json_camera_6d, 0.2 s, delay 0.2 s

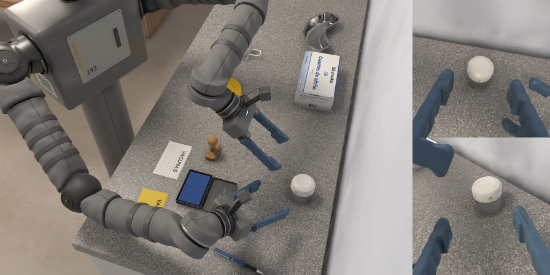R 156 156 985, 72 -19 67, 62 60 -50, 84. L 176 34 978, 70 60 38, -32 74 -59, 74. Camera 940, -4 -64 -77
{"right": {"position": [0.156, 0.156, 0.985], "rotation": [0.305, -0.778, -0.550, 0.623, 0.599, -0.503], "gripper": 0.084}, "left": {"position": [0.176, 0.034, 0.978], "rotation": [0.640, -0.289, -0.712, -0.317, 0.745, -0.587], "gripper": 0.074}}

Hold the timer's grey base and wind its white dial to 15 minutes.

{"right": {"position": [0.186, 0.161, 1.006], "rotation": [0.267, -0.773, -0.576, 0.608, 0.599, -0.521], "gripper": 0.084}, "left": {"position": [0.190, 0.056, 0.985], "rotation": [0.681, -0.310, -0.664, -0.258, 0.747, -0.613], "gripper": 0.074}}
